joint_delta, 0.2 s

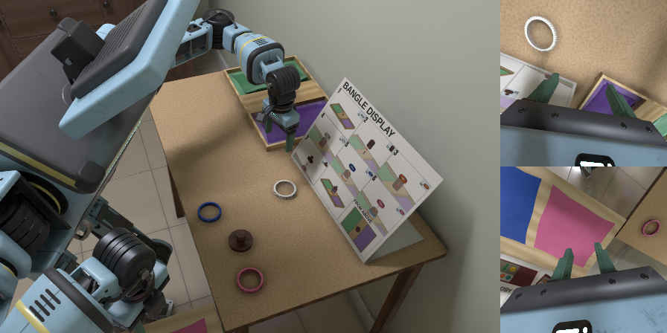R joints 141 75 -93 139 106 -97 80, 333 -302 219, 0 1 -100, 26 97 1, 40. L joints 107 68 -81 114 -95 90 -85, 454 354 100, 0 1 -100, -76 65 1, 88. Torso joints 371. Base. Camera 595 -605 1011, -16 66 -73, 97 24 1

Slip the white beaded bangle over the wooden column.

L489410498470479501557500 B500500500
